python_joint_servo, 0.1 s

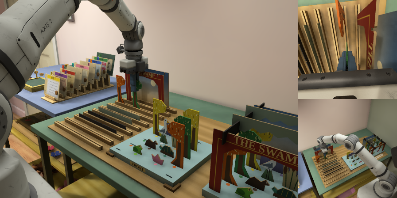R joints -27 53 67 0 60 -65, 672 306 104, 1 1 -100, 100 3 1, 3. Torso joints 475. Base. Camera 21 -421 411, 67 66 -34, 70 -71 -1
arm.servo_j([-0.463, 0.923, 1.162, 0.004, 1.048, -1.140])
arm.gripper.move(0.003)
torso.move(0.475)
base.move(0.000, 0.000, 0.000)

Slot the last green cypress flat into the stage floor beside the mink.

arm.servo_j([-0.462, 0.904, 1.160, 0.005, 1.069, -1.141])
arm.gripper.move(0.000)
